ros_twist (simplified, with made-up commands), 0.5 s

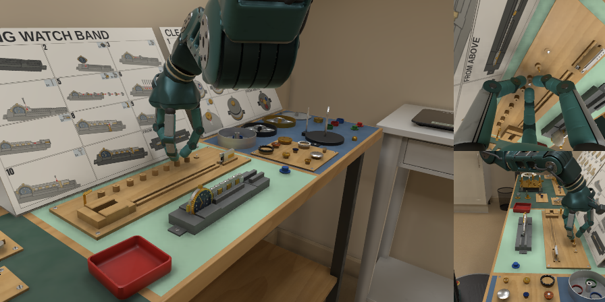R 366 -426 38, 0 0 -100, -94 35 0, 14, tips 0 -15 153, 13 8 153, -13 8 153. Base. Camera 88 206 295, 25 -90 -35, -96 -28 3

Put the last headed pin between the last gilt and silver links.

twist: {linear: {x: 0.000, y: 0.000, z: -0.012}, angular: {x: 0.00, y: 0.00, z: 0.00}}
gripper: {position: 0.006}
thumb: {thumb_x: 0.000, thumb_y: 0.011, thumb_z: 0.001}
index: {index_x: -0.010, index_y: -0.006, index_z: 0.000}
middle: {middle_x: 0.008, middle_y: -0.005, middle_z: 0.001}
cmd_vel: {linear: {x: 0.000, y: 0.000}, angular: {z: 0.000}}
